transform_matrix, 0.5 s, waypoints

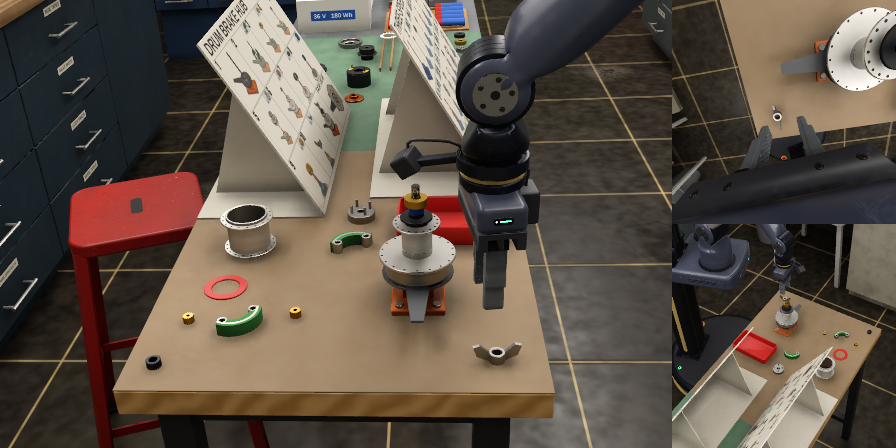R 399 -137 89, 1 -1 -100, -18 -98 0, 39. Camera 681 545 573, -16 -86 -48, -97 22 -7
matrix: 0.983 -0.181 0.008 0.399 -0.181 -0.983 -0.006 -0.137 0.009 0.005 -1.000 0.089; gripper: 0.039

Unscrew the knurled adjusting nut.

matrix: 0.406 -0.914 0.008 0.412 -0.914 -0.406 -0.009 -0.181 0.011 -0.003 -1.000 0.129
